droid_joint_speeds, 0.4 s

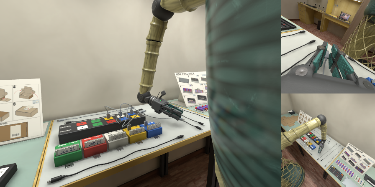R joints 104 25 1 93 -31 -84 1, 450 -464 843, -94 -10 -31, -10 100 0, 15. Torso joints 751. Base. Camera 153 178 1096, 65 -74 -20, -75 -66 -2

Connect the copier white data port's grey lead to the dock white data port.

[0.02, 0.00, -0.01, 0.01, 0.00, 0.00, 0.00, 1.00, 0.001, 0.000, 0.000, 0.000]
